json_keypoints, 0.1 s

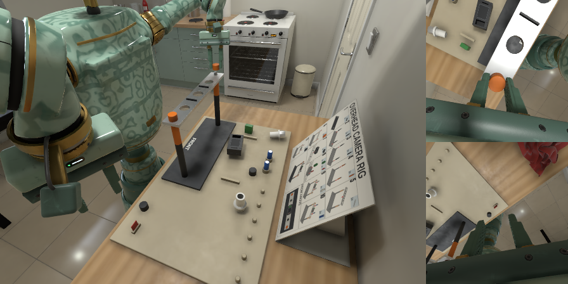R 428 -446 372, -17 8 -98, -46 -89 1, 41. L 344 227 314, 6 -18 -98, -96 -26 -1, 27. Base. Camera 677 -558 632, -33 69 -64, 92 38 -5
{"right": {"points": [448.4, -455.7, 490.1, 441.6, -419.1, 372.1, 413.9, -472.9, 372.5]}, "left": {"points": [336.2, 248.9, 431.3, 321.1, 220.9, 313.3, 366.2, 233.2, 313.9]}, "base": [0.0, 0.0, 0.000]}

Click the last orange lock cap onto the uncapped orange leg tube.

{"right": {"points": [448.6, -455.8, 490.0, 441.7, -419.2, 372.0, 414.0, -473.0, 372.4]}, "left": {"points": [335.6, 248.9, 429.0, 325.9, 222.3, 311.0, 360.3, 231.7, 311.4]}, "base": [-0.1, -0.1, 0.000]}
